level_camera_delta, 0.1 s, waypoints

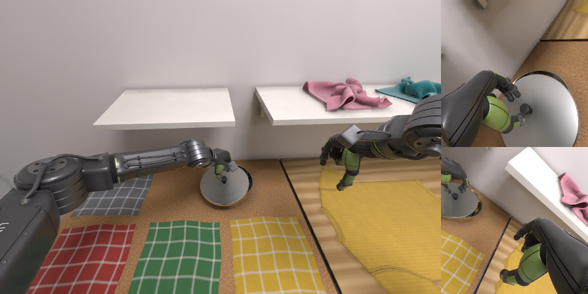R 267 319 308, 0 100 1, -5 -1 100, 42, tips 15 7 124, 15 86 126, 6 44 74, -10 40 66, -22 40 59. L 10 506 486, 8 99 9, -45 12 -88, 30, tips 15 -24 124, 24 -69 126, 6 -69 125, -10 -40 66, -21 -39 59. Base. Head -3 38. Camera 1422, 0 62 79, 100 0 0

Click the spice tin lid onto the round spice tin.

R499501500500500500499t500499500i499501500m500500500r500501500l500500500 L501500500500500500509t500513502i497485501m499514489r500500500l500500500 B500500500 E500502
